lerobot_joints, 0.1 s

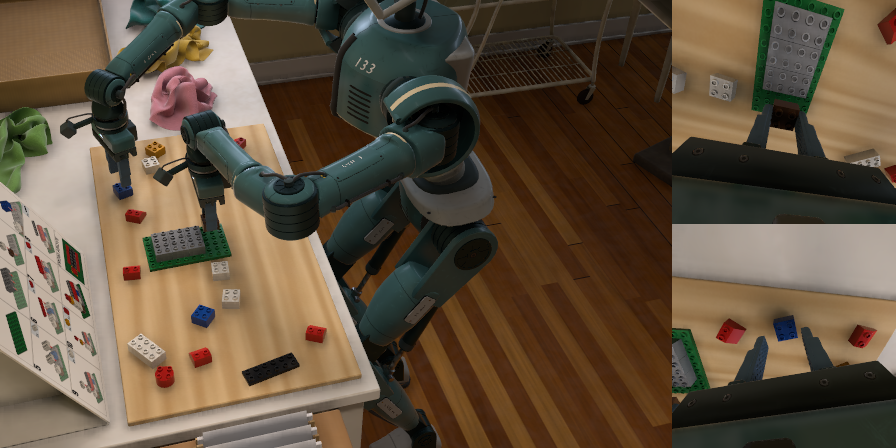R joints 96 16 -112 60 -74 76 22, 584 -117 868, 0 0 -100, 33 -94 0, 46. L joints 89 28 -95 103 -92 85 -103, 429 76 876, 0 0 -100, 3 -100 0, 31. Torso joints 344. Base. Camera 584 1429 2035, -22 -72 -66, -96 27 3
{"right_j1.pos": 96.4, "right_j2.pos": 15.6, "right_j3.pos": -112.3, "right_j4.pos": 60.2, "right_j5.pos": -74.0, "right_j6.pos": 75.8, "right_j7.pos": 22.0, "right_grip.pos": 41, "left_j1.pos": 89.3, "left_j2.pos": 28.3, "left_j3.pos": -95.4, "left_j4.pos": 103.2, "left_j5.pos": -92.0, "left_j6.pos": 84.6, "left_j7.pos": -103.2, "left_grip.pos": 28, "t1.pos": 343.7, "forward.pos": 0.0, "left.pos": 0.0, "turn_left.pos": 0.0}

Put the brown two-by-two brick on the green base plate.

{"right_j1.pos": 96.4, "right_j2.pos": 15.6, "right_j3.pos": -112.3, "right_j4.pos": 60.1, "right_j5.pos": -74.0, "right_j6.pos": 75.8, "right_j7.pos": 22.0, "right_grip.pos": 41, "left_j1.pos": 88.5, "left_j2.pos": 28.7, "left_j3.pos": -95.9, "left_j4.pos": 103.2, "left_j5.pos": -92.9, "left_j6.pos": 83.9, "left_j7.pos": -103.0, "left_grip.pos": 16, "t1.pos": 343.7, "forward.pos": 0.0, "left.pos": 0.0, "turn_left.pos": 0.0}
